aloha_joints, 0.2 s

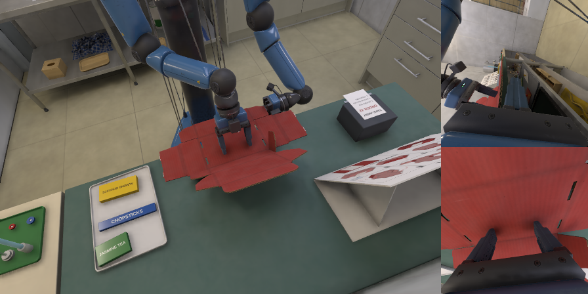R joints -34 9 88 -12 -79 35, 498 15 839, 36 0 -93, 1 100 0, 79. L joints 22 7 47 70 -103 -41, 366 113 793, -1 -99 -14, 1 14 -99, 0. Torso joints 735. Base. Camera 931 -118 1514, -55 10 -83, 32 94 -10
[0.387, 0.118, 0.813, 1.217, -1.797, -0.712, 0.00, -0.599, 0.150, 1.539, -0.211, -1.384, 0.613, 0.84, 0.735, 0.000, 0.000, 0.000]

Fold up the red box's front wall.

[0.399, 0.021, 1.030, 1.244, -1.820, -0.587, 0.00, -0.595, 0.149, 1.501, -0.202, -1.362, 0.613, 0.85, 0.734, 0.000, 0.000, 0.000]
